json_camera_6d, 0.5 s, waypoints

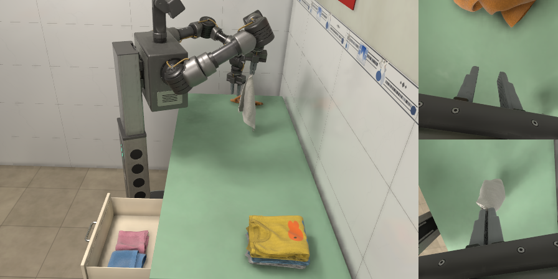R 223 -351 1882, -9 75 66, 100 9 2, 2. L 160 -287 2235, -2 85 53, 80 34 -50, 32. Base. Camera 1838, 3 -85 -53
{"right": {"position": [0.223, -0.351, 1.882], "rotation": [0.045, -0.659, 0.751, 0.995, 0.095, 0.024], "gripper": 0.002}, "left": {"position": [0.160, -0.287, 2.235], "rotation": [0.601, -0.412, 0.684, 0.799, 0.335, -0.500], "gripper": 0.032}, "base": [0.000, 0.000, 0.000]}

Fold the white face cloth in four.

{"right": {"position": [0.219, -0.358, 1.878], "rotation": [0.391, -0.607, 0.692, 0.920, 0.278, -0.275], "gripper": 0.000}, "left": {"position": [0.152, -0.290, 2.209], "rotation": [0.789, -0.410, 0.458, 0.588, 0.289, -0.756], "gripper": 0.032}, "base": [0.001, 0.000, 0.000]}
